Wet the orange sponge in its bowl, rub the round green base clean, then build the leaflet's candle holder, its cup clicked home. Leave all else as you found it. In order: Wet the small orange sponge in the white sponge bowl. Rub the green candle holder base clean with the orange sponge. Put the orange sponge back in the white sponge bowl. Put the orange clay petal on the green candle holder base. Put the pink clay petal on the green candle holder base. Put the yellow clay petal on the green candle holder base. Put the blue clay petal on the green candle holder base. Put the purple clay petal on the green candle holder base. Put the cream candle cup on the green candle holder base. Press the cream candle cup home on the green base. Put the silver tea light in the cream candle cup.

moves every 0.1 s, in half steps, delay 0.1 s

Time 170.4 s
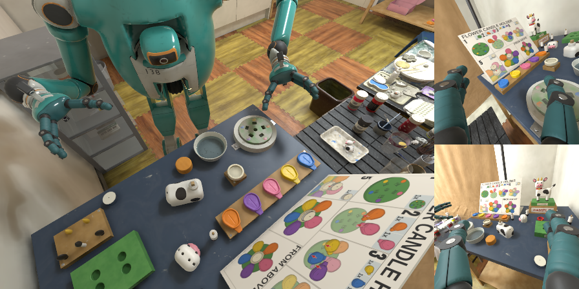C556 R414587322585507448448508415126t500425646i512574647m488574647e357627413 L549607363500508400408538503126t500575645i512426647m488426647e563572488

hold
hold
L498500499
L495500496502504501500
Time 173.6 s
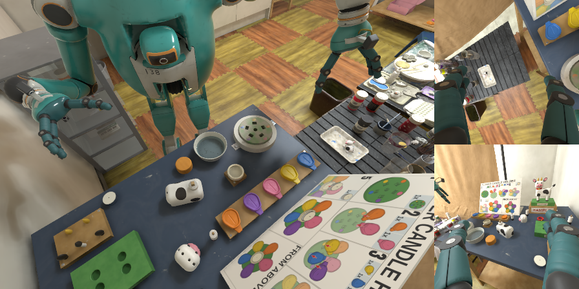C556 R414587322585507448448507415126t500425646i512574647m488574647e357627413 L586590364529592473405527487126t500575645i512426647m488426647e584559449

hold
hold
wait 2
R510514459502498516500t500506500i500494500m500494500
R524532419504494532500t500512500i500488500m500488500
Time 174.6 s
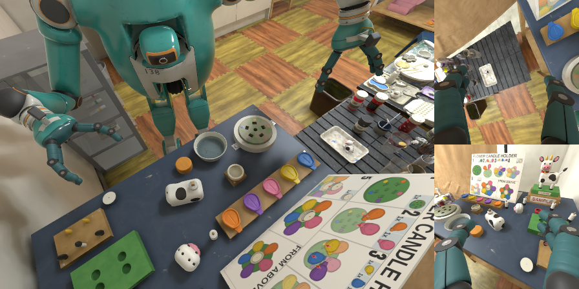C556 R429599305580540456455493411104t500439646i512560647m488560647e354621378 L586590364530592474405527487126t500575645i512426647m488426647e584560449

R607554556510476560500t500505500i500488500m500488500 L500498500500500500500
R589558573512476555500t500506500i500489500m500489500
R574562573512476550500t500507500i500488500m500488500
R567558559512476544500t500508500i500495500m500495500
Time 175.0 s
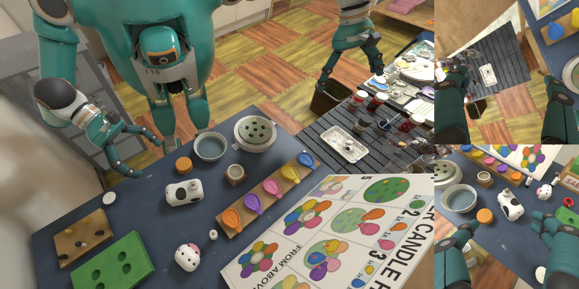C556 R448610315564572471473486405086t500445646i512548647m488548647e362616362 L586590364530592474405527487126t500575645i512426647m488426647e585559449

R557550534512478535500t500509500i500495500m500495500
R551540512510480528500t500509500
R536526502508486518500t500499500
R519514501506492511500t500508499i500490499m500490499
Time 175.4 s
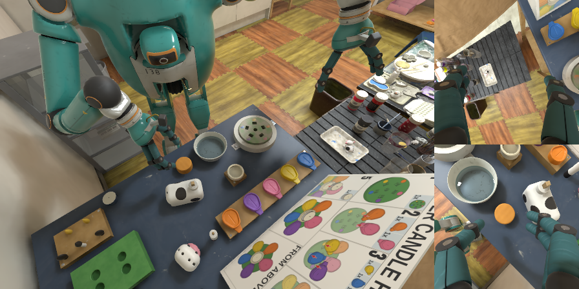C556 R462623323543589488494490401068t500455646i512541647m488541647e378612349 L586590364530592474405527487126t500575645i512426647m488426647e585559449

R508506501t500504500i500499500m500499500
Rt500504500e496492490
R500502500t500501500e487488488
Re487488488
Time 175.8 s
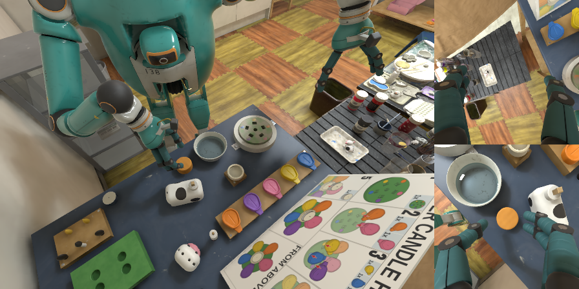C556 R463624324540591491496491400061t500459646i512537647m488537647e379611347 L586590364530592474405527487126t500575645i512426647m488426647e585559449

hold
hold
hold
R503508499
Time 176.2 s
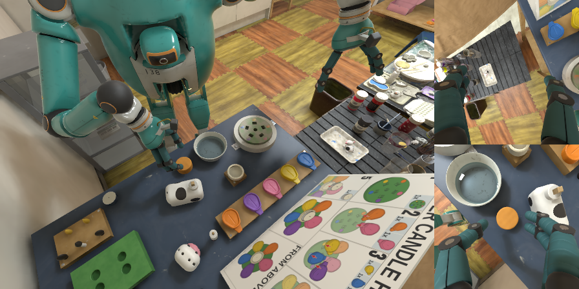C556 R463624324540591490496491400063t500459645i512539647m488539647e378609346 L586590364530592474405527487126t500575645i512426647m488426647e585559449

R506520496
R508526497
R507526499
R503528499
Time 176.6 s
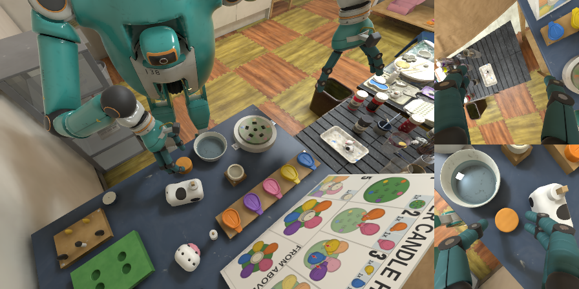C556 R465628323540591491496491400063t500459645i512539647m488539647e378611347 L586590364530592474405527487126t500575645i512426647m488426647e585559449

R500530500
R500526500
R500520500
hold
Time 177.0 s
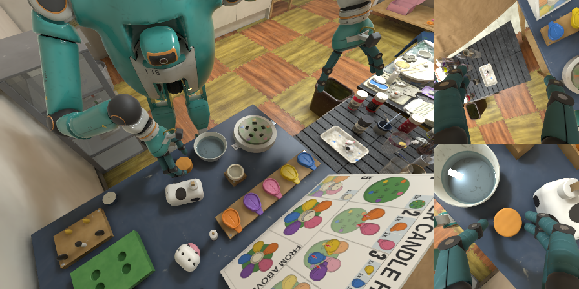C556 R465634323540591491496491400063t500459645i512539647m488539647e377612350 L586590364530592474405527487126t500575645i512426647m488426647e585559449

R500504500
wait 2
Rt500504500i500496500m500496500
Rt500512500i500488500m500488500
Rt500512500i500488500m500488500
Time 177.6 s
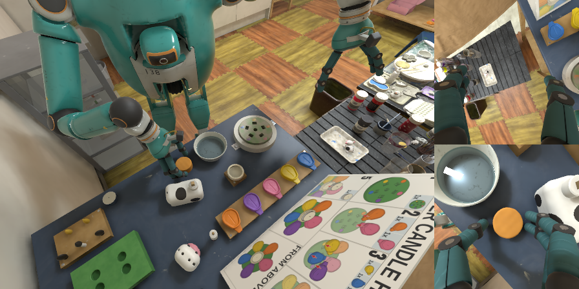C556 R465635323540591490496491400060t500461646i512538647m488538647e377613350 L586590364530592474405527487126t500575645i512426647m488426647e585559449

Rt500508500i500493500m500493500
Rt500505499i500496499m500496499
Rt500510497i500492498m500492498
Rt500515496i500489497m500488497
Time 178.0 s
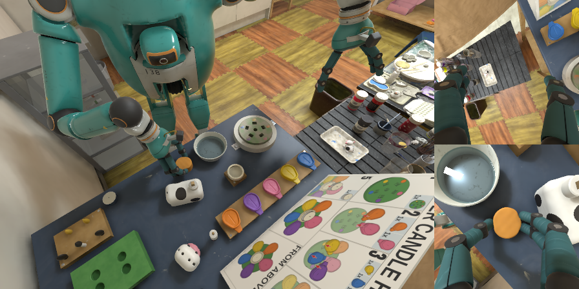C556 R465635323540591490496491400042t500470645i512529647m488529647e377613350 L586590364530592474405527487126t500575645i512426647m488426647e585559449

hold
R500496500t500511497i500492498m500490498
R500478500t500508498i500493499
R502456501t500504499i500496500m500494499
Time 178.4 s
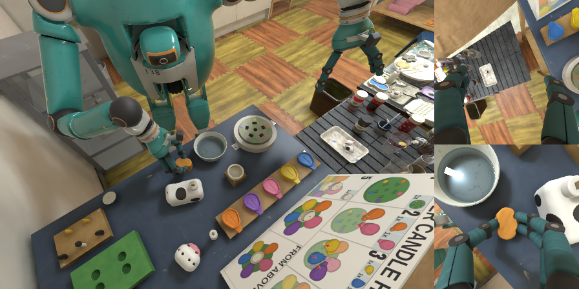C556 R465633323540591490496491400024t500480643i512520645m488522645e377612349 L586590364530592474405527487126t500575645i512426647m488426647e585559449

R514438508500506500500t500501501i500498501m500497500
R531432519500512500500t500500501i500500501e541470463
R557456536501522503500t500500501m500498501e559470466
R576484548501532503500t500501500m500498500e582490490
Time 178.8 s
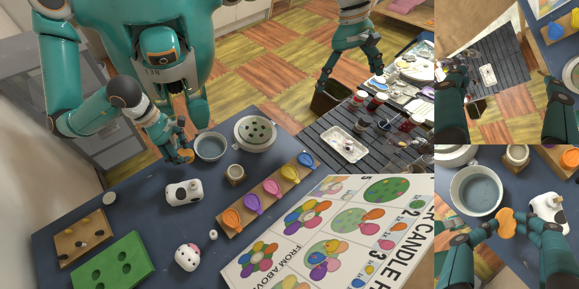C556 R470622326540591488489491401027t500478645i512521646m488523646e382608344 L586590364530592474405527487126t500575645i512426647m488426647e585559449

R582502553500538500500t500501500i500499500e594510514
R576514548499536497500e585516524
R552536532499522497500t500501500i500499500e546518525
R524554516500508500500i500499500m500498500
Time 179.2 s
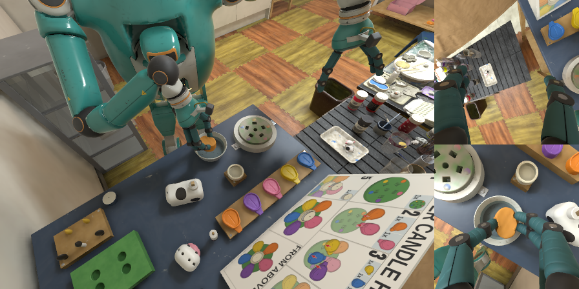C556 R487625336535591478464491407030t500476646i512521647m488523647e402609346 L586590364530592474405527487126t500575645i512426647m488426647e585559449

R507554505i500499500
R501540503i500499500
R500520500
Ri500499499
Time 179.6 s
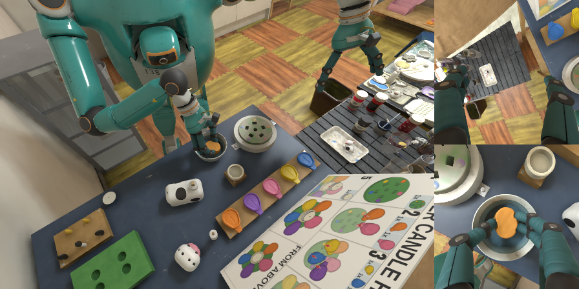C556 R488633337535591478463491407031t500475646i512522647m488524647e401612349 L586590364530592474405527487126t500575645i512426647m488426647e585559449

R500502500
hold
Ri500499500
hold
hold
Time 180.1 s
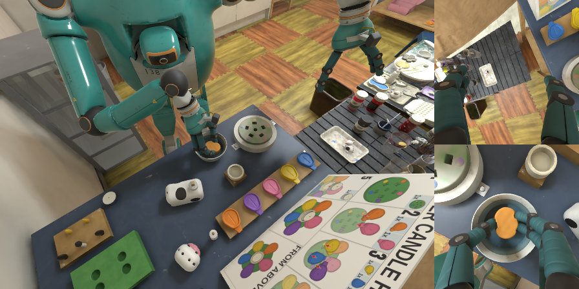C556 R488634337535591478463491407031t500475646i512523647m488524647e401612350 L586590364530592474405527487126t500575645i512426647m488426647e585559449

R500480500
R504458501
R526446506
R553448513
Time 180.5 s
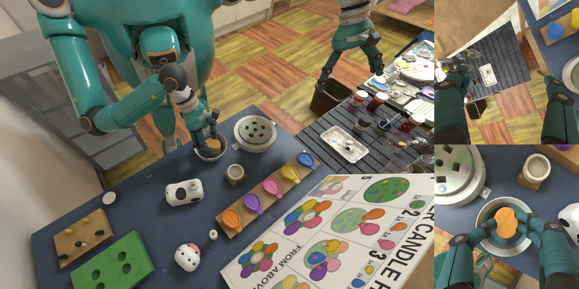C556 R490626338535591478463492407032t500475646i512523647m488524647e405610348 L586590364530592474405527487126t500575645i512426647m488426647e585559449

R576468520e577468497
R590490523e579470506
R596498524498500499500e580472515
R596500524e578470521
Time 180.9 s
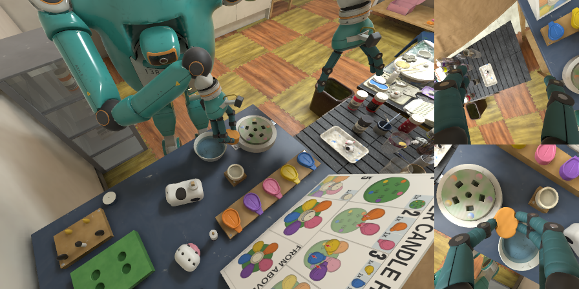C556 R506623342534591478463492407032t500475646i512523647m488524647e418605348 L586590364530592474405527487126t500575645i512426647m488426647e585559449

R595502526
R590508523
R564524517499498497500
R536536512
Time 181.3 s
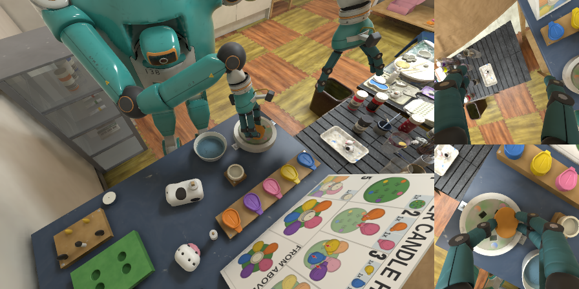C556 R526624347535591478463491407032t500475646i512523647m488524647e435598354 L586590364530592474405527487126t500575645i512426647m488426647e585559449

R529528525
R530510544e524488514
R515502558e514486502
R491502559e499504502
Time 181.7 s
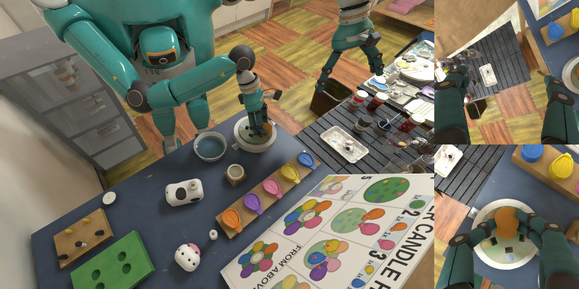C556 R532628355535591477464491407032t500475646i512523647m488524647e441596358 L586590364530592474405527487126t500575645i512426647m488426647e585559449

R466502547e480522501
R448502528
R441502502
R444502478502500501500
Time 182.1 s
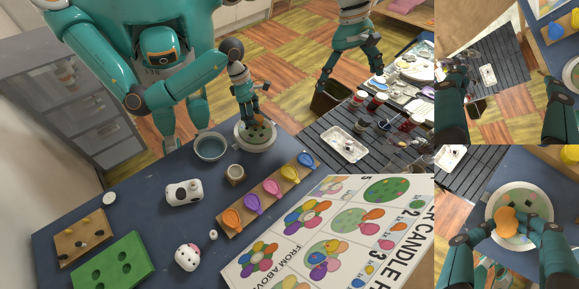C556 R524629362536590477464491407032t500475646i512523647m488524647e437600358 L586590364530592474405527487126t500575645i512426647m488426647e585559449

R460502456
R482502443 L500500500
R511502442
R534502449e519472486
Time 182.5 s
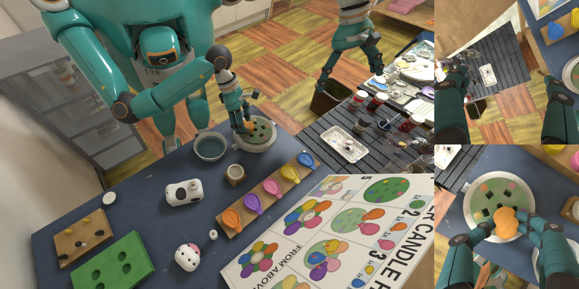C556 R517629352536591478464492407032t500475646i512523647m488524647e429603353 L586590364530592474405527487126t500575645i512426647m488426647e585559449

R552500472
R561500494
R556500522
R543500543
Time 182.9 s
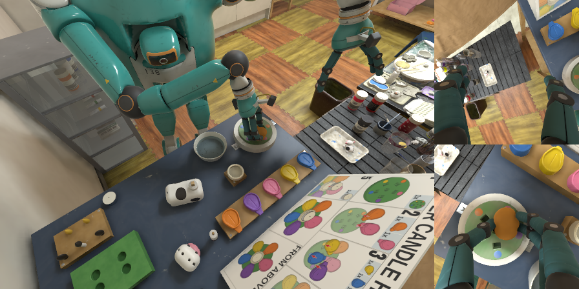C556 R530629349535591478464492407032t500475646i512523647m488524647e438596354 L586590364530592474405527487126t500575645i512426647m488426647e585559449

R518500557
R491500559
R465500549e481522503
R449500531e467524491
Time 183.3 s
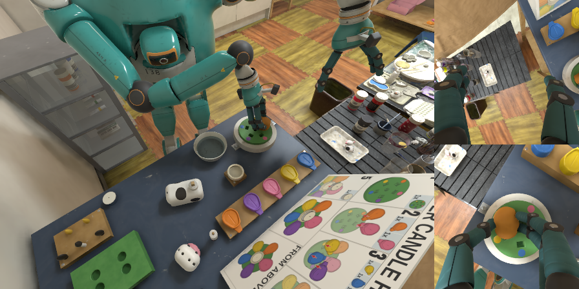C556 R530629360536591478464491407032t500475646i512523647m488524647e440597358 L586590364530592474405527487126t500575645i512426647m488426647e585559449

R442502505e457524483
R446502478
R464502455
R489502442
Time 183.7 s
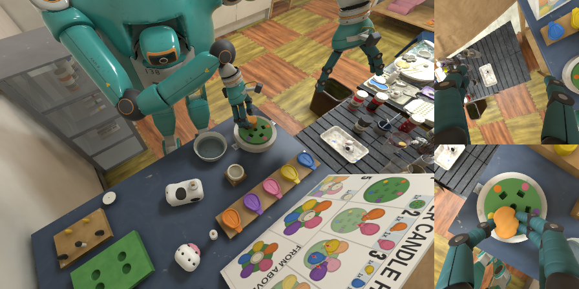C556 R518629357536591478464491407032t500475646i512523647m488524647e430602354 L586590364530592474405527487126t500575645i512426647m488426647e584559449

R521502448
R542502465
R549500492
R542500515
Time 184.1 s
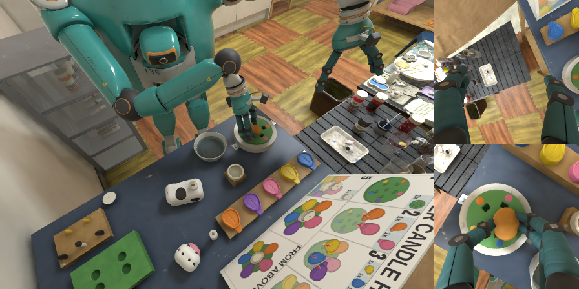C556 R525629350535591478464492407032t500475646i512523647m488524647e434598353 L586590364530592474405527487126t500575645i512426647m488426647e584559449

R522500531
R503502536e508502507
R488502525
R480498511
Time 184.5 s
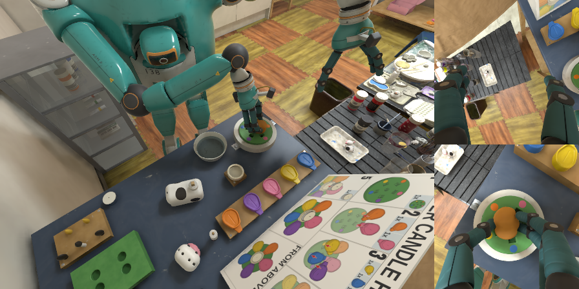C556 R528629356536591478464491407032t500475646i512523647m488524647e437598356 L586590364530592474405527487126t500575645i512426647m488426647e585559449

R484484502
R486468497
R474460485
R458466476
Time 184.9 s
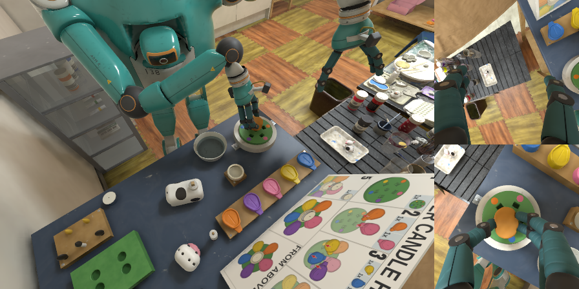C556 R522623355536591478464492407032t500475646i512523647m488524647e434598353 L586590365530592474405527487126t500575645i512426647m488426647e584559449

R454476475
R461484480
R477492487
R490498494
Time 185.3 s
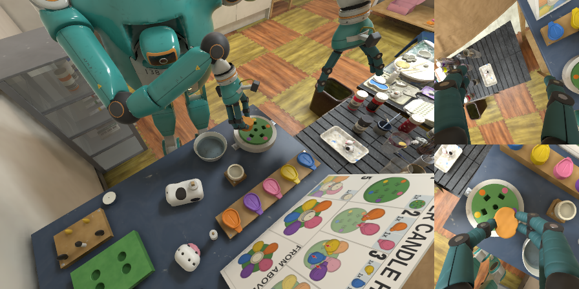C556 R515619351536591478464492407032t500475646i512523647m488524647e429599350 L586590364530592474405527487126t500575645i512426647m488426647e584559449

hold
R500500500
hold
hold
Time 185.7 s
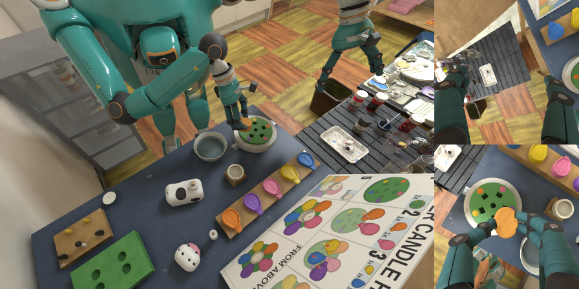C556 R514619351536591478464492407032t500475646i512523647m488524647e428599349 L586590364530592474405527487126t500575645i512426647m488426647e585559449

R472500484499494502500e473500482
R441502465501488503500e442506468
R413504450501484503500e414514463
R397504439502482501500e394516464
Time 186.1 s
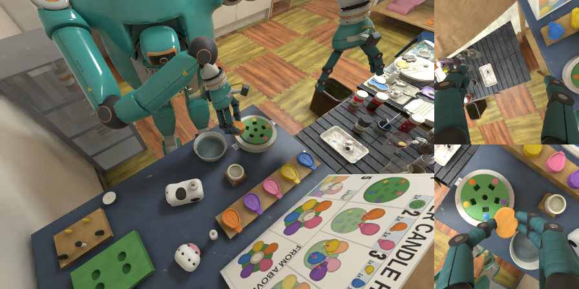C556 R503619344536591481471491405032t500475646i512523647m488524647e417601344 L586590364530592474405527487126t500575645i512426647m488426647e584559449

R392504437500480500500e381510469
R390506436500478500500
R390508436500476500500
R395514440502476501500
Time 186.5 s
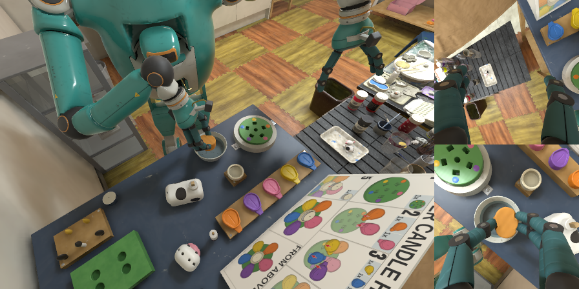C556 R482620332539591486485491402032t500475646i512523647m488524647e397602339 L586590364530592474405527487126t500575645i512426647m488426647e584559449

R416532451500484500500
R444552467500490500500
R470558484
R490550494
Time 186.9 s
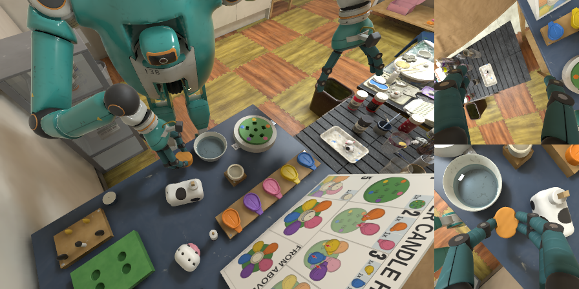C556 R465630323540591491496492400032t500475646i512523647m488524647e374604342 L586590364530592474405527487126t500575645i512426647m488426647e584559449

R499538497
R500524500
R500512500
hold
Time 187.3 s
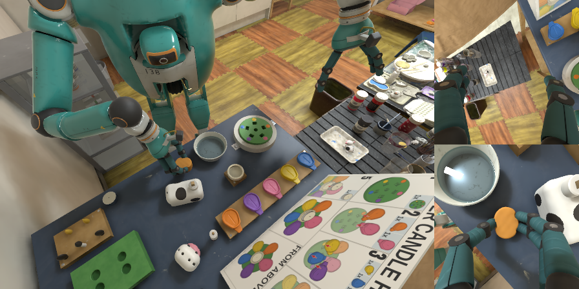C556 R465635323540591490496491400032t500475646i512523647m488524647e373606344 L586590364530592474405527487126t500575645i512426647m488426647e584559449

hold
hold
Rt500501500i500500499m500499500 L479508478501500503500t500492500i500509500m500509500
Rt500495500i500506500m500505500 L458516459500500504500t500488500i500512500m500512500
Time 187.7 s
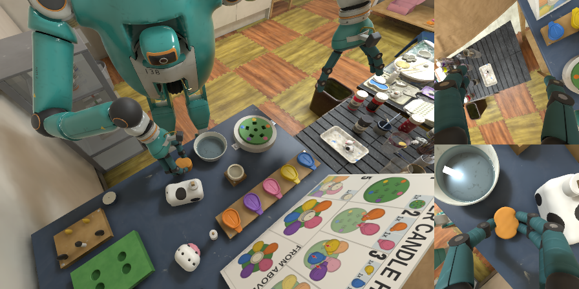C556 R465635323540591490496491400032t500475646i512523647m488524647e373606345 L584591363529592474404526487126t500574646i512428647m488428647e585557448

R500494500t500489500i500512500m500511500 L454516453500500504500t500489500i500511500m500511500e507450455
R500486500t500488499i500513500m500513499 L457514457t500491499i500511499m500511499e503440460
R500482500t500489499i500511500m500511499 L460514460499502504500t500493500i500511500m500511500e503442460
R500482500t500495499i500506500m500506499e502490490 L457516461498502506500t500494500i500511500m500511500
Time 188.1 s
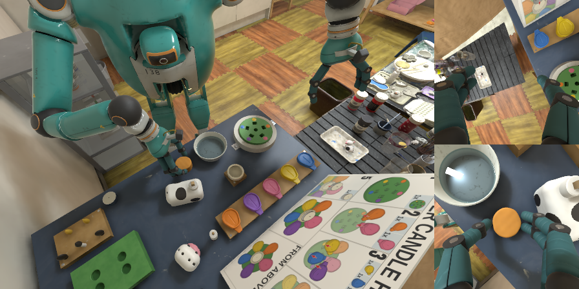C556 R465634323540591490496491400053t500464646i512534647m488535647e373606344 L576594354527593475404525487103t500561646i512441647m488441647e586548440

R501474498t500498500m500502500 L455516456499500508500t500494500i500512500m500512500
R501468498 L453516451500500506500t500493500i500512500m500512500
R500470500 L447524449500502506500t500493500i500512500m500512500
R502446501497500501500 L438522440500502506500t500492500i500512500m500512500
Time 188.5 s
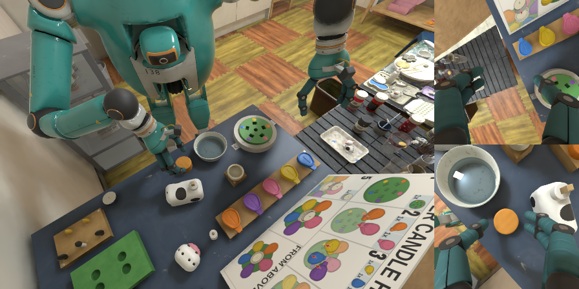C556 R465628323540591490496491400061t500460646i512538647m488538647e374604342 L566598345523594474403520487081t500554646i512455647m488455647e587550428

R501426503494502504500 L425526429499500508500t500491500i500505500m500505500
R503426503485504509500 L418530419498500510500t500491500i500505500m500505500
R505440504477506514500e536448459 L418532419500502511500t500491500i500504500m500504500
R505456504474506516500e528440457 L419532422501502509500t500491500
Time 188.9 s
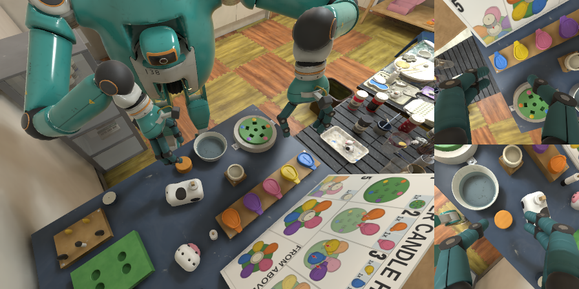C556 R465614323536592482494483402061t500460646i512538647m488538647e378598336 L550604329516595474402514488064t500544646i512463647m488463647e582566406

R501470503480504511500e519442464 L419530422498502510500t500498500
R499484502489502506500e509462478 L417530421498502510500t500490498i500510498m500510498
L419530422499500508500t500499500i500501500m500501500
L419530422500500506500t500489498i500507499m500507499
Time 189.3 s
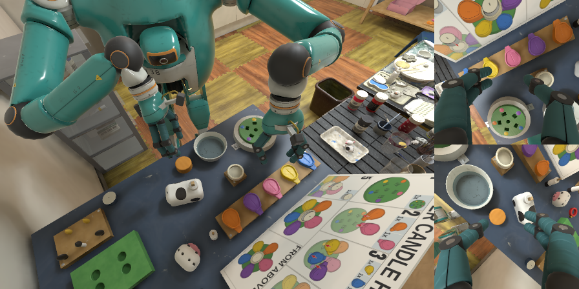C556 R465608323528591469493470405061t500460646i512538647m488538647e383586328 L529611309509596474401506489047t500534645i512471646m488471646e567576382

L419532422499502508500t500500501i500496501m500496501
L419532422497502507500
L420534425497500507500
L430532433497500507500t500502500
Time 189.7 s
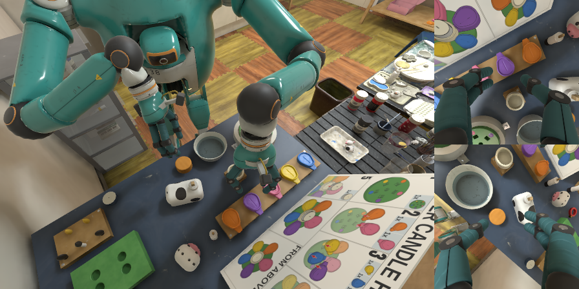C556 R465608324528591470493470405061t500460646i512538647m488538647e383586328 L512618292503596474401500489049t500534646i512468647m488468647e551580368

L446530446498502506500
L465520464499502504500e464496477
L480512481499500504500
L491504490
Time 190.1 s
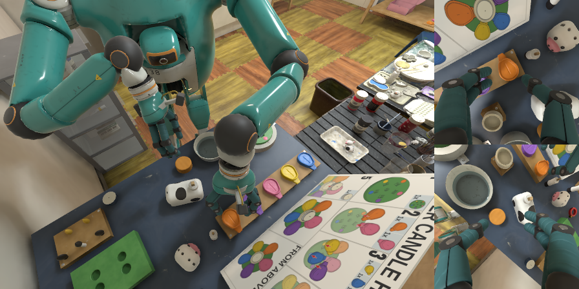C556 R465608323528591470493470405061t500460646i512538647m488538647e383586328 L503623284500596473401498490051t500535645i512467647m488467647e542580362

hold
hold
hold
hold
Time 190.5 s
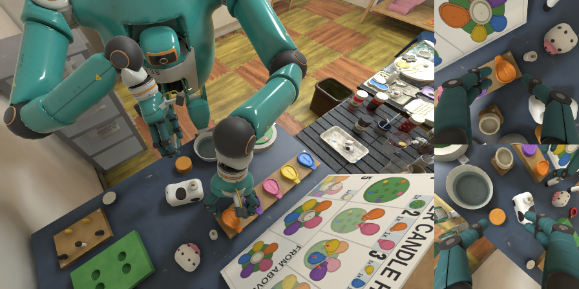C556 R465608324528591470493471405061t500460646i512538647m488538647e383586328 L502623283500596473401497490051t500535645i512467647m488467647e541580362

L500508496518502499500
L501516492533502498500
L497520490537502500500
R500500500 L500524496532502500500
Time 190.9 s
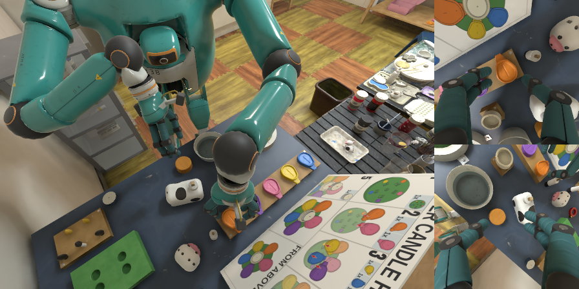C556 R465608323528591470493470405061t500460646i512538647m488538647e383586328 L503625282500599488400499490051t500535645i512467647m488467647e536577358

L501524498518502499500
L500524500
L500522500500500500500
L500518500
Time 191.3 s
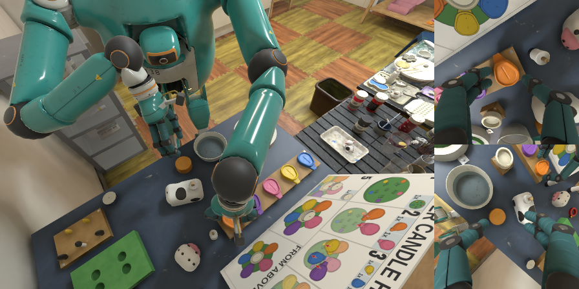C556 R465608324528591470493470405061t500460646i512538647m488538647e383586328 L503631282500600500400500491051t500535645i512467647m488467647e526573353

hold
L500502500
hold
hold
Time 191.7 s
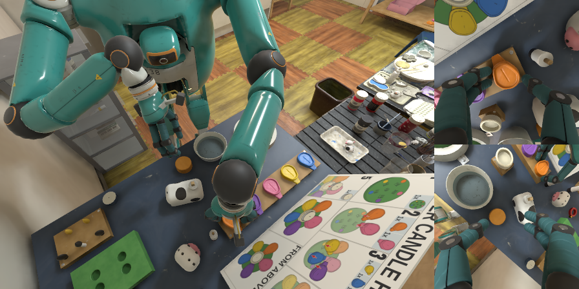C556 R465608324528591470493470405061t500460646i512538647m488538647e383586328 L503632282500600500400500491051t500535645i512467647m488467647e525574353

Lt500492500i500509500m500509500
Lt500488500i500512500m500512500
L500500500t500488500i500512500m500512500
Lt500496499i500504499m500502499
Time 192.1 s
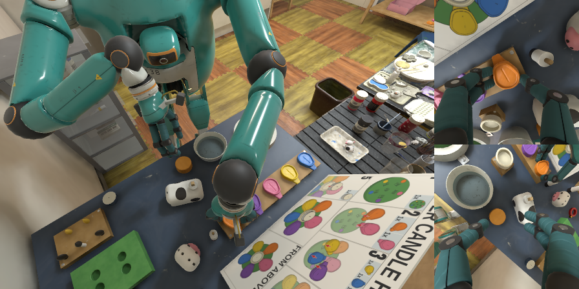C556 R466608324528591470493470405061t500460646i512538647m488538647e383586328 L503632282500600500400500491041t500530646i512470647m488473647e525574353

Lt500485495i500513496m500509497
Lt500474489i500521492m500517493
L500494500t500472488i500523492m500519493
L500480500t500470488i500526492m500522493
